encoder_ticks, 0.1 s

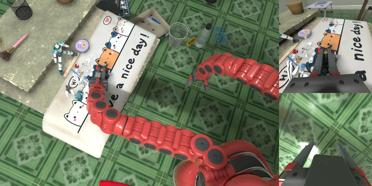R joints 32 36 -33 -12 21 -18 34, 613 -86 155, 0 0 -100, -26 -97 0, 80. L joints -12 26 32 2 69 -25 100, 789 386 345, 79 -32 -52, -38 -93 0, 13. Torso joints 28. Camera 298 431 1361, 30 -16 -94, -37 -93 4
2411,2461,1674,1915,2291,1846,2440,80,1913,2340,2408,2070,2829,1759,3191,13,28

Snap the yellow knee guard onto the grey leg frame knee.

2411,2461,1674,1915,2292,1846,2440,80,1911,2342,2409,2070,2819,1759,3197,7,28
